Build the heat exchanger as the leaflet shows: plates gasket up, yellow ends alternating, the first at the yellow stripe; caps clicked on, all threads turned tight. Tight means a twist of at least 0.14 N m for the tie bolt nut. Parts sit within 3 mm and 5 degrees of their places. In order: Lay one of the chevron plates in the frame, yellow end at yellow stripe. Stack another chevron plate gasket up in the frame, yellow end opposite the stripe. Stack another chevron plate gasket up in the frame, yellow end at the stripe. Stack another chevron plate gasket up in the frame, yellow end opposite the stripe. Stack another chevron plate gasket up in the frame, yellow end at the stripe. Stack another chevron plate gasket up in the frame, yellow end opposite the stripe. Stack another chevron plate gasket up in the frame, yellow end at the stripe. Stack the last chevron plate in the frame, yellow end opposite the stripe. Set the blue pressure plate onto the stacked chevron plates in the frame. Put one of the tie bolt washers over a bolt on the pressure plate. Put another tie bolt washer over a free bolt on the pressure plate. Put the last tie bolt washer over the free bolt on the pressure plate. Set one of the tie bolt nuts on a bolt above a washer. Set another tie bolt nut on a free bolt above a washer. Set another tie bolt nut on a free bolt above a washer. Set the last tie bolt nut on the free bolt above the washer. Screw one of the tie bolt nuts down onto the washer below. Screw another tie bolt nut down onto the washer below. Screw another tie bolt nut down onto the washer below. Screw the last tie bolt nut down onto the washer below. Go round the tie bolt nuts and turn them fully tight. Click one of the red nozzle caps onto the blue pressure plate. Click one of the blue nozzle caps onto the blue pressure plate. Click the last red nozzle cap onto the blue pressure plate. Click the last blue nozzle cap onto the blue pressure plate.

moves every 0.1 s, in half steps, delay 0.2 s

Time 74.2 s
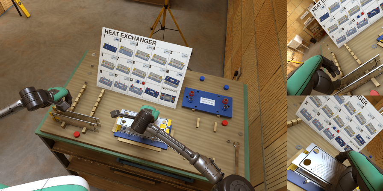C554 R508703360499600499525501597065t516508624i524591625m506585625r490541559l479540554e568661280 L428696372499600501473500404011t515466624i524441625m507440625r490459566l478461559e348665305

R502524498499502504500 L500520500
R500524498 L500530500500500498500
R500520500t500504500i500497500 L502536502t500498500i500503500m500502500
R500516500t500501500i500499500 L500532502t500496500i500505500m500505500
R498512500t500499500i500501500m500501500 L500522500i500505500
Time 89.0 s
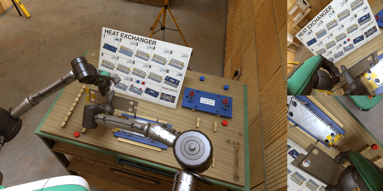C554 R474686376519521596486597481068t515505624i524588625m506587625r490540561l479540555e537632300 L469677378496599487473486405000t515458624i524446625m507447625r490457556l478458551e391662332

Lt500487495i497505498m499507497
L500498500t500501500i498499500m500500499
Li499499500m500499500
L500496500t500501500i499498500m500498500
L500488500t500501500i499498500m500498500
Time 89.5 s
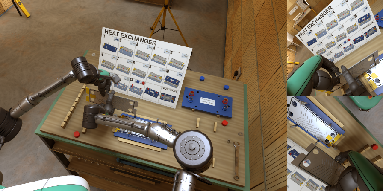C554 R474686376519521596486597481067t515505624i524588625m506587625r490541559l478541553e537632300 L469677378497599487473486405001t515461625i524445625m507445625r490457556l478458551e391662332

L498476502t500504499i500495499m500496499
R502498498 L482466508t500505500i500495500m500496500r500503503l500502504
R507498497 L462460514t500502500i500499500m500499500r500502506l500501503
R521498490 L439474518502500498500t500506500i500495500m500495500r500501504l501502506
R535500479502504502500 L425496515504500499500t500510500i500490500m500490500r500500506
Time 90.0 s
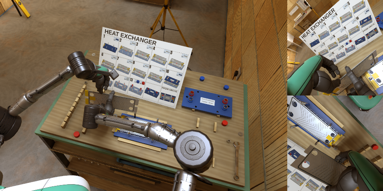C554 R475686376519521596486597481067t515506624i524589625m506586625r490541559l478541553e538632300 L465670380496599487473486405010t515465624i524440625m507441625r490460559l478460554e390659333

R546496467503520513500 L442526504506500499500t500515500i500484500m500485500l501501504
R552490460507538526500 L473544494511500498500t500517500i500482500m500483500r500500504
R547484463511560543500 L497556485513500499500t500518500i500482500m500483500r500500502
R536480473513580556500e513510495 L508558481515500499500t500514500i500489500m500487500l500500501
R529476480515590563500e502508500 L510550484511500498500r500500501
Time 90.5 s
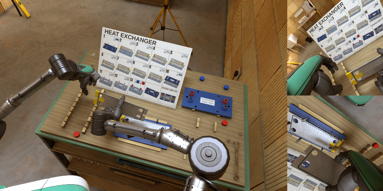C554 R487684368539522589465593492066t515506624i524589625m506586625r490541559l478541553e548633295 L454677381498600495473494404050t515485624i524419625m507421625r490460565l479461559e377664328

R528476482515594563500 L505534487509500498500
R532480484515594565500 L502520492
R534478487517594565500
R533492491516592567500
R533504497516590569500e523524489
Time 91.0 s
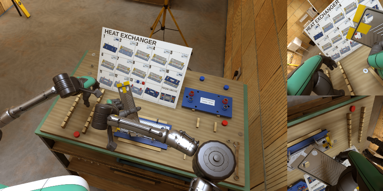C554 R496680362575546548435563543066t515506624i524589625m506586625r490541559l478541553e550636295 L456685378500600501473501404064t514493624i524414625m507414625r490460566l479461560e374668325

R530514502518590569500
R530520504520588570500
R532528505519588572500
R534530503519586572500
R531534500517580565500
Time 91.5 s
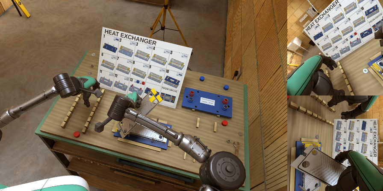C554 R504685360545589500474513596066t515506624i524589625m506586625r490541559l478541553e559647290 L456685378500600501473501404064t515493624i524414625m507414625r490460566l479461560e374668325

R527538500515570556500e534540464
R516546499510548541500
R509552498505526524500
R502544498502512509500t502506500
R500530500
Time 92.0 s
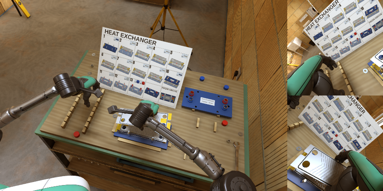C554 R508697360501600498524501597067t515506624i524589625m506586625r490541559l478541553e567658281 L456685378500600501473501404064t515493624i524414625m507414625r490460566l479461560e374668325

R498516500
L500500498
hold
hold
R500502500502500502500
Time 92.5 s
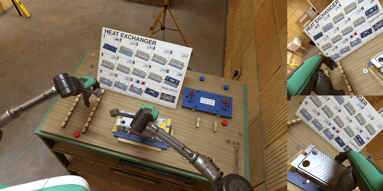C554 R508702360501600499526501597066t516506624i524589625m506586625r490541559l478541553e567660281 L456685378500600501473501404064t515493624i524414625m507414625r490460566l479461560e374668325

R502508500501500504500
R502514498503502507500
R502520498504504509500t500505500
R502524498502502509500
R502524498501502506500
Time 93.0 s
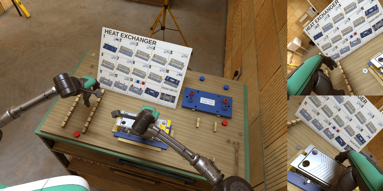C554 R508704360496600501527500596067t516506624i524589625m506586625r490541559l478541553e568662279 L456685378500600501473501404064t515493624i524414625m507414625r490460566l479461560e374668325

R500522500
R500520500t500504500i500496500
R500512500t500501500i500499500
R500508498t500499500i500501500m500501500
Rt500499500i500502500m500502500
